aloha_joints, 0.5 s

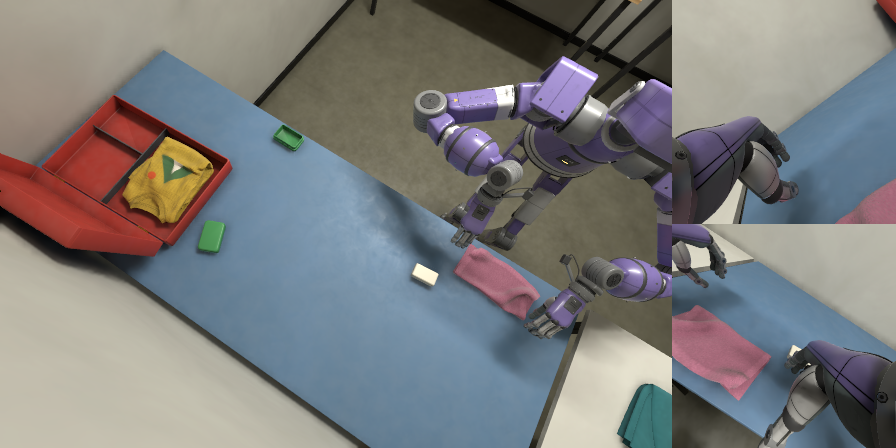R joints 88 59 -58 138 58 -90 69, 411 -151 919, -18 8 -98, 98 7 -17, 96, tips 15 -12 123, 21 106 124, 4 107 125, -13 106 122. L joints 67 48 -49 126 11 -66 58, 553 128 907, 42 -9 -90, -89 13 -43, 31, tips 15 -24 125, 21 -69 125, 4 -69 126, -12 -70 122. Torso joints 381. Base. Camera 961 -368 1899, -31 -12 -94, -56 83 8
[1.167, 0.846, -0.861, 2.208, 0.200, -1.149, 1.009, 0.32, 0.015, -0.024, 0.125, 0.021, -0.069, 0.125, 0.004, -0.069, 0.126, -0.012, -0.070, 0.122, 1.537, 1.035, -1.012, 2.415, 1.018, -1.569, 1.200, 1.00, 0.015, -0.012, 0.123, 0.021, 0.106, 0.124, 0.004, 0.107, 0.125, -0.013, 0.106, 0.122, 0.381, 0.000, 0.000, 0.000]

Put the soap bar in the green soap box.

[1.167, 0.845, -0.862, 2.208, 0.200, -1.149, 1.009, 0.32, 0.016, -0.023, 0.124, 0.021, -0.069, 0.125, 0.004, -0.069, 0.126, -0.012, -0.070, 0.122, 1.534, 1.020, -1.006, 2.252, 0.921, -1.466, 1.059, 1.00, 0.015, -0.012, 0.123, 0.021, 0.106, 0.125, 0.004, 0.107, 0.126, -0.013, 0.107, 0.122, 0.381, 0.000, 0.000, 0.000]
